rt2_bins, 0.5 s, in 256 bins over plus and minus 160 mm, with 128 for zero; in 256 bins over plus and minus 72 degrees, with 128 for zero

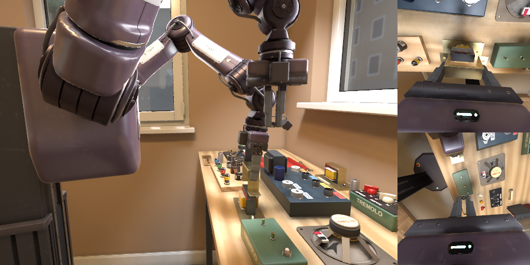R 406 -179 289, 0 0 -100, 90 -44 0, 9. L 446 -26 128, -11 4 -99, -32 -95 0, 81. Base. Camera 120 -562 338, 30 94 -15, 95 -31 -2

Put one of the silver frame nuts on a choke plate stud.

0 128 128 128 128 128 128 238 127 128 125 128 128 128 76 128 128 128
